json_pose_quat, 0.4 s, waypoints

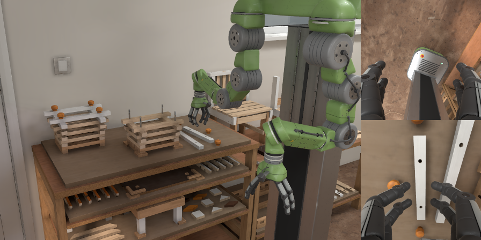R 28 -609 104, 0 0 -100, 99 11 0, 37, tips 18 -27 147, 18 27 146, -18 26 146, -18 -26 146. L 264 190 110, 0 0 -100, 34 -94 0, 126, tips 18 74 147, 18 -74 147, -18 -74 147, -18 74 147. Base. Camera 1069 965 770, -48 -82 -33, -86 50 1
{"right": {"position": [0.028, -0.609, 0.104], "rotation": [0.000, 0.666, 0.746, 0.000], "gripper": 0.037, "thumb": [0.018, -0.027, 0.147], "index": [0.018, 0.027, 0.146], "middle": [-0.018, 0.026, 0.146], "ring": [-0.018, -0.026, 0.146]}, "left": {"position": [0.264, 0.190, 0.110], "rotation": [0.000, -0.985, -0.175, 0.000], "gripper": 0.126, "thumb": [0.018, 0.074, 0.147], "index": [0.018, -0.074, 0.147], "middle": [-0.018, -0.074, 0.147], "ring": [-0.018, 0.074, 0.147]}, "base": [0.000, 0.000, 0.000]}

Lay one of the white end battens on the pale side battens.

{"right": {"position": [0.029, -0.612, 0.040]}}
